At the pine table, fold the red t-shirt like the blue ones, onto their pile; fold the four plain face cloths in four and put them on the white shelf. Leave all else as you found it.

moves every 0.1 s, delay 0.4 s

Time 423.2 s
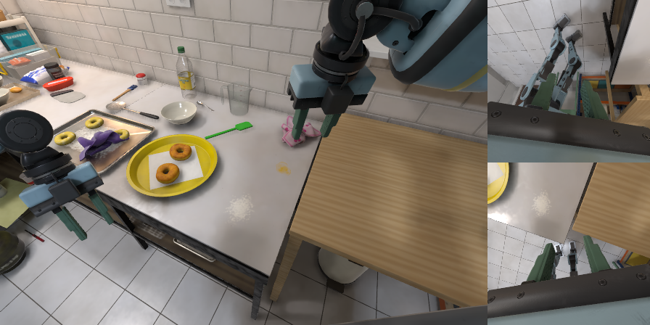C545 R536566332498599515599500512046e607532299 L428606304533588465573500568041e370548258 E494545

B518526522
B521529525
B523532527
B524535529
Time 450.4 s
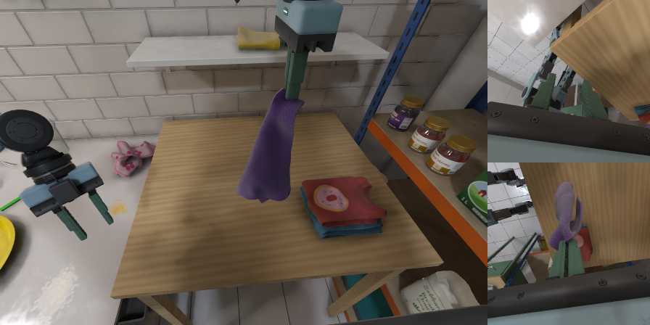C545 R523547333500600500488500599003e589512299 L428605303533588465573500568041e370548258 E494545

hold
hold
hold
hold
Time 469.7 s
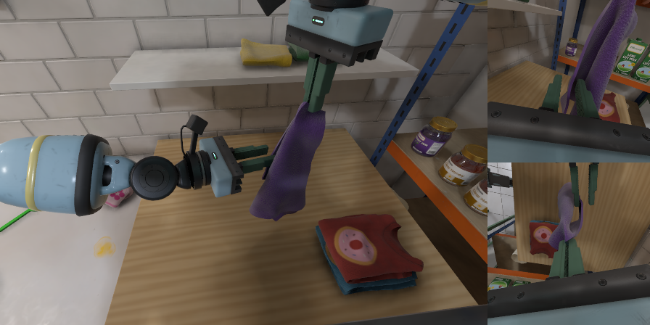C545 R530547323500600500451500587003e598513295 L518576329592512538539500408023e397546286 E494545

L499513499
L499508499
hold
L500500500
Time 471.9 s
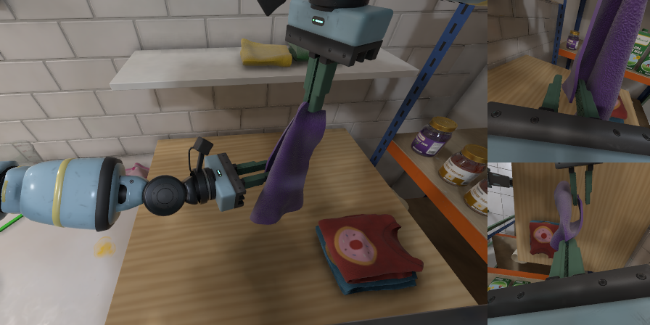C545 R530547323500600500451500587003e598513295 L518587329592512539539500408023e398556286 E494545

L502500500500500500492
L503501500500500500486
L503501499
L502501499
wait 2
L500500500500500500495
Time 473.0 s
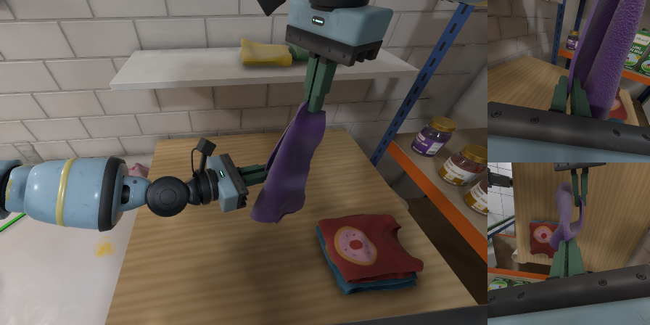C545 R530547323500600500451500587003e598513295 L519587329591512539539500408003e399555286 E494545

hold
hold
hold
hold
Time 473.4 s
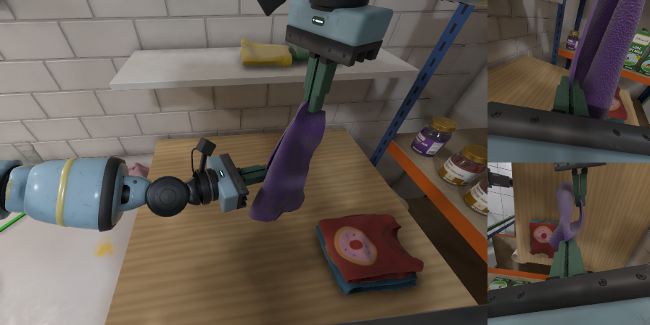C545 R530547323500600500451500587003e598513295 L519587329591512539539500408003e399555287 E494545

hold
hold
hold
hold
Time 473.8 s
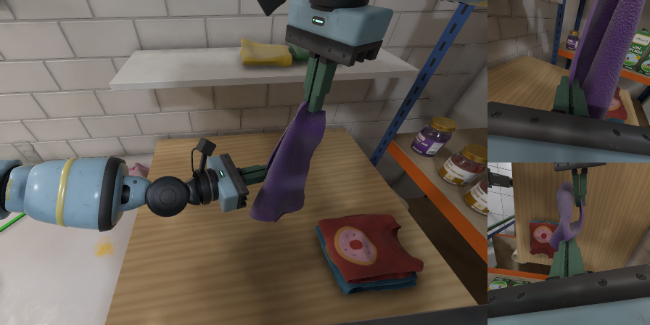C545 R530547323500600500451500587003e598513295 L519587329592512539539500408003e399555287 E494545

hold
R500503499500501500500 L492498498499501505500
R499506499501503499500 L485496496497502509500
R499507499502504498500 L482494495496503511500
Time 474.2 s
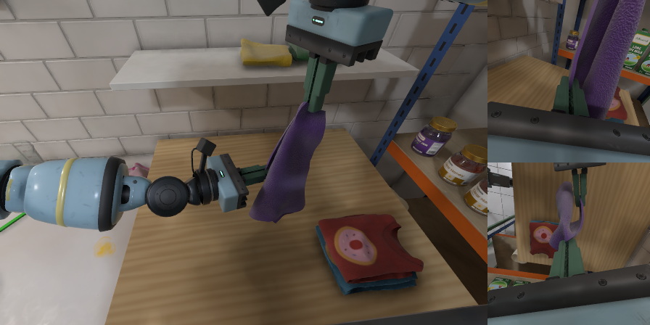C545 R530547323500600500451500587003e598513295 L519587329592512539539500408003e399555287 E494545

R498508498502504498500 L481495494496504512500
R498508498502505499500 L480495495496504512500
R498509498502505498500 L480495495496504513500
R499509498502506498500 L480495494496504514500
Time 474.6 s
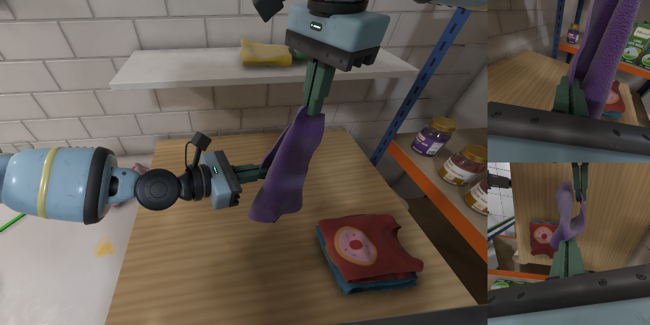C545 R530548323501600501453500588003e598513296 L515586327591521536537501407003e397548286 E494545

R498510498502506498500 L479494493495504515500
R498510498502506498500 L478494492495505515500
R498511498502506498500 L478494492495505516500e497475487
R497511498502506498500 L478495493495504517500e500478489
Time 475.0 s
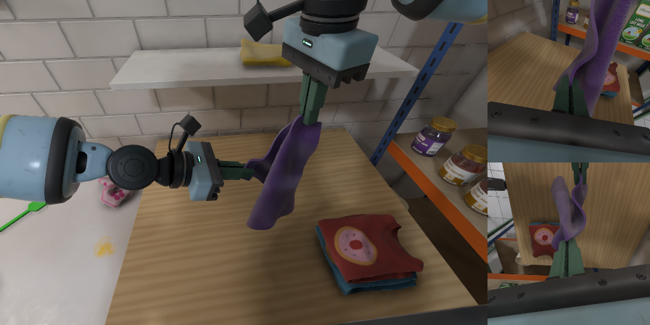C545 R529552322505600504460499592003e598513296 L507584325587539529531502405003e394533282 E494545

R497511497503507498500 L478495493495504518500
R497511497503506498500 L479494493497504518500e503479490
R497512496502505498500 L480495493499503518500e505480491
R497511497501506498500 L481495493500503518500e507482493
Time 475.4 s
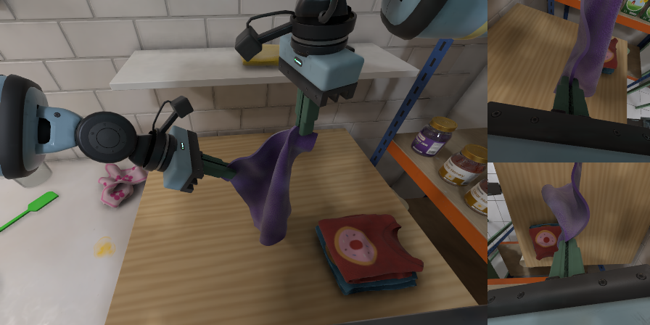C545 R528556321508600506467497594003e597513296 L498581322579557521525501403003e393519276 E494545

R497509497502506499500 L482494494500503518500e506484494
R498511497502505499500 L482496494499502517500e506489497
R498511497502504498500 L484496494499502516500e505493499
R497510497501504498500 L486495495500502515500e505495500
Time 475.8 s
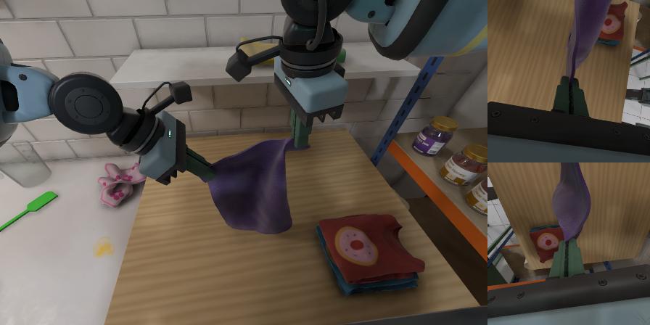C545 R527561319512599508477495597003e595514297 L488578318559579514519503402003e394509271 E494545

R497509497501505499500 L487497495500502514500e506496501
R497508497502505499500 L489496496500502513500e507493500
R498507497502504499500 L490496496500502513500
R498507497501503499500 L491496496500502512500e510492501
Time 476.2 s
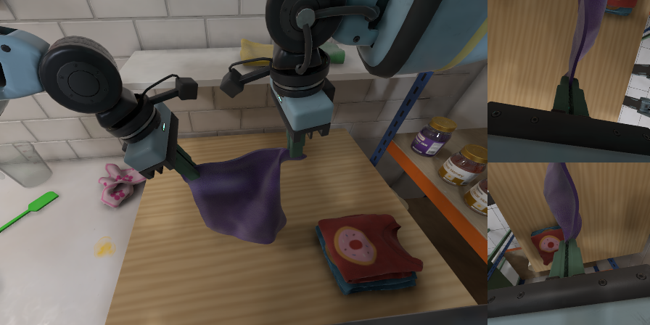C545 R526567319515598510484492598003e593514298 L480577316538592512515507401003e396505270 E494545

R498507498501503499500 L492498496500502511500e506499504
R498504499 L495499498e504502504
L498500500500500502500e501501501
hold
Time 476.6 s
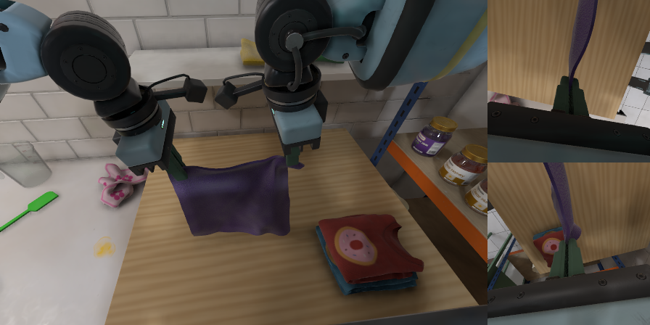C545 R524570317518598511490491599003e591514299 L476575313520597511510509401003e400502270 E494545

hold
hold
hold
hold
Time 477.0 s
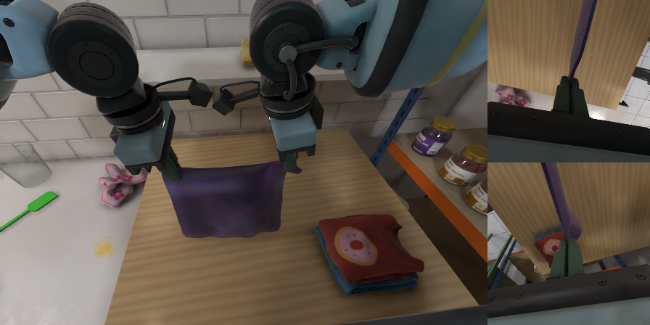C545 R524571317519598511491490599003e590514299 L474574312512599511509510401003e402501270 E494545

hold
hold
hold
hold
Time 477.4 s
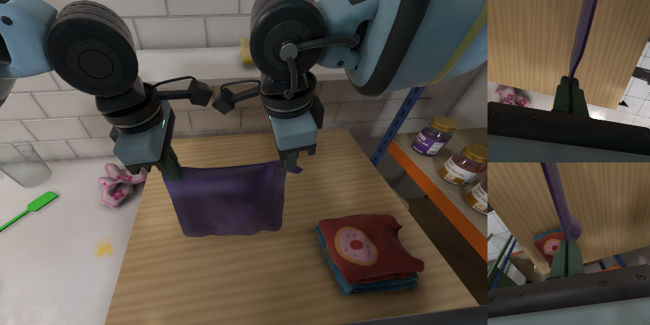C545 R524571317519598512491490599003e590514299 L474574312512599511509510401003e402501270 E494545

hold
hold
hold
hold
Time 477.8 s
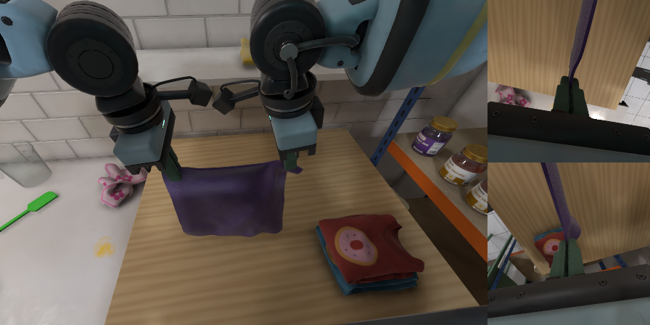C545 R524571317519598512491490599003e590514299 L474574312512599511509510401003e402501270 E494545

hold
hold
hold
hold
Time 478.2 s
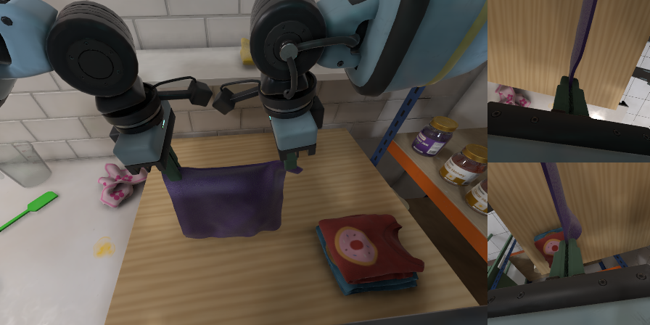C545 R524571317519598512491490599003e590514299 L474574312512599511509510401003e402501270 E494545

hold
hold
hold
hold
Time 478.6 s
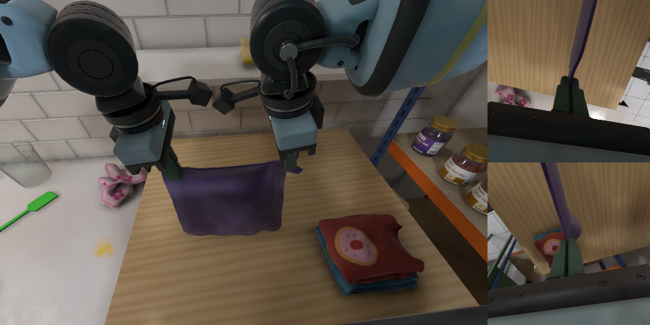C545 R524571317519598512491490599003e590514299 L474574312512599511509510401003e402501270 E494545

hold
hold
hold
hold
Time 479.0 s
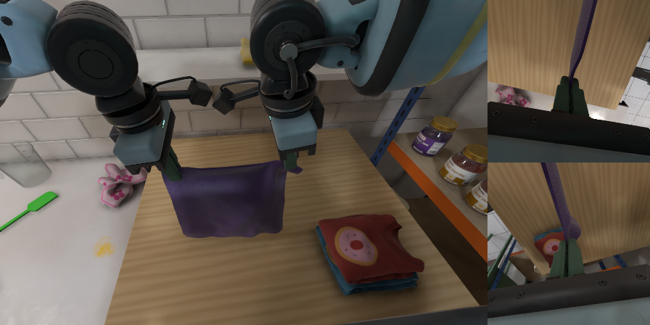C545 R524571317519598512491490599003e590514299 L474574312512599511509510401003e402501270 E494545

hold
R499508500 L500508499
R499515500e497502502 L499516498
R498518500e497504503 L499519499
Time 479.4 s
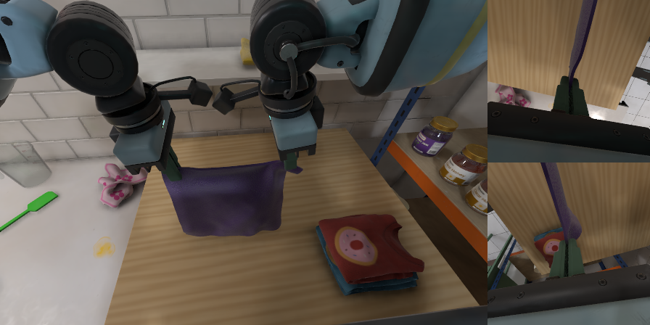C545 R524571317519598512491490599003e590514299 L474574312512599511509510401003e402501270 E494545

R498516501 L498517500
R497517504 L497517503
R495514509 L496514508
R493515515 L493515515e500509507
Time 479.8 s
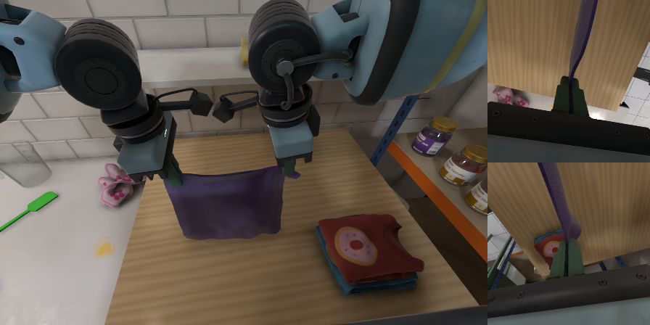C545 R524574317519598511491490599003e589515300 L474578312512599511509510401003e401502271 E494545

R492515520 L492515520e500509507
R493515522 L493516522e504510509
R495518521 L494518521
R496517521 L495517521501501500500
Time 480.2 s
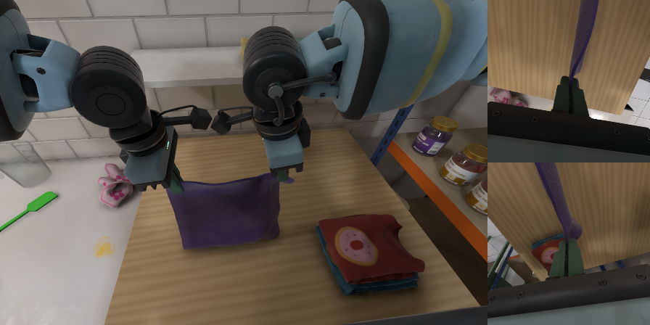C545 R522582319519598511491490599003e588518302 L472585314512599511509510401003e401506274 E494545

R496516520502500500500 L496517521502501500500
R496518520 L497519520
R497517520 L497517520501500501500
R497517520502501501500 L497516520502500501500
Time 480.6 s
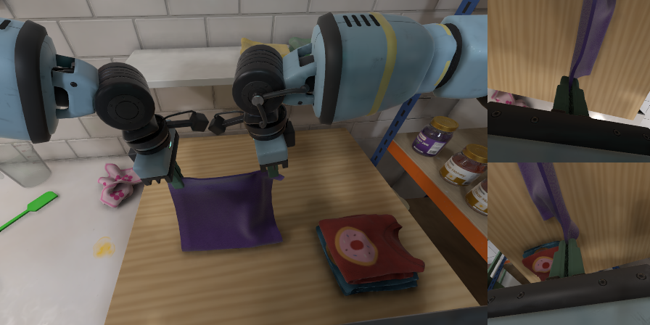C545 R519589328519598511492490599003e583523305 L469593324512599511509510401003e402511277 E494545

R498516519503500501500 L498516519503500500500e506509507
R498515518503500500500 L498515518503500500500e508507507
R498513517504500500500 L498513517503500500500
R498514515 L498514516503500500500
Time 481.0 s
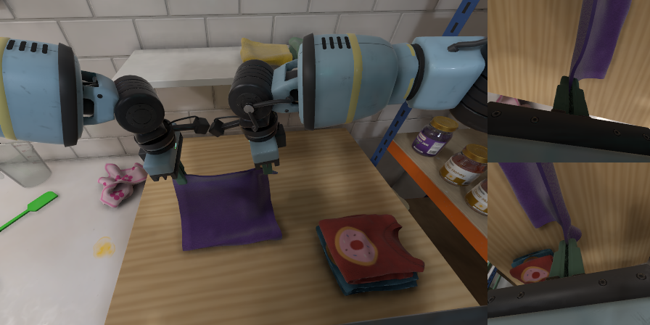C545 R518596336519597512491489599003e580528307 L468600332512599512508511401003e404517282 E494545

R498510515503500501500 L498511516504501501500
R498511514503500501500 L498510515504501501500
R499510513503500500500 L499510513
R499506508 L499506508e500510503
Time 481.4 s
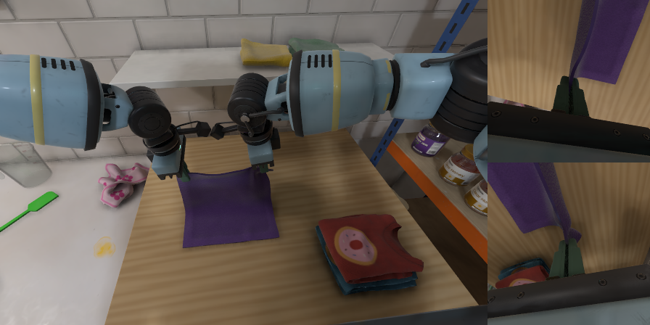C545 R517604345519597517492484598003e577533308 L467607341512598516509515402003e407522286 E494545

L500502502501500500500
hold
hold
hold
